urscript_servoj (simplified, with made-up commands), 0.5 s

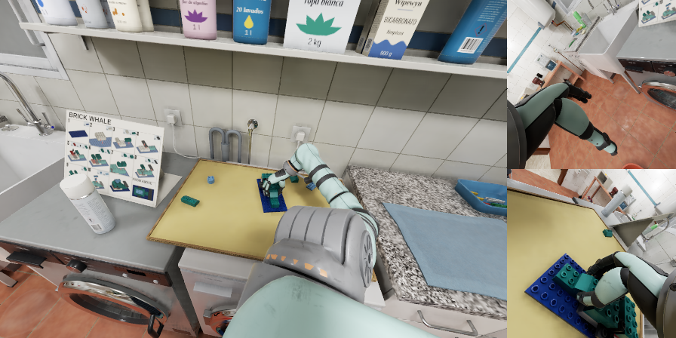R joints -27 46 52 86 124 -107 -36, 181 -618 895, 0 4 -100, 87 49 2, 26, tips 13 18 104, 20 56 105, 6 57 105. L joints 76 54 -53 106 90 -105 96, 540 149 1095, 0 0 -100, -100 0 0, 81, tips 13 10 103, 18 -89 104, 3 -90 105. Torso joints 290. Base. Head -66 36. Camera 68 -80 1432, 28 -74 -61, -91 -41 7
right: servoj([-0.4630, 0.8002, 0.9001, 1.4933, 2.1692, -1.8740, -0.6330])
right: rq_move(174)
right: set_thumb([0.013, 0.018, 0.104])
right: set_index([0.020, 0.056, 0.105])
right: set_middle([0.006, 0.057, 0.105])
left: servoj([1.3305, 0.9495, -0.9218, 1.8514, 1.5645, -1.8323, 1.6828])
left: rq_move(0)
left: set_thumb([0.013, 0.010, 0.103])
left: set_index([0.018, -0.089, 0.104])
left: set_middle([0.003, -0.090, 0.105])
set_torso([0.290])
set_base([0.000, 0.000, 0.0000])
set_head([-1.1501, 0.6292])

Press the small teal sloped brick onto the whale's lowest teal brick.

right: servoj([-0.4504, 0.7895, 0.8909, 1.4743, 2.1531, -1.8705, -0.6538])
right: rq_move(222)
right: set_thumb([0.016, 0.048, 0.093])
right: set_index([0.018, 0.042, 0.101])
right: set_middle([0.005, 0.044, 0.100])
left: servoj([1.3335, 0.9461, -0.9233, 1.8483, 1.5654, -1.8347, 1.6840])
set_base([0.000, 0.000, -0.0001])
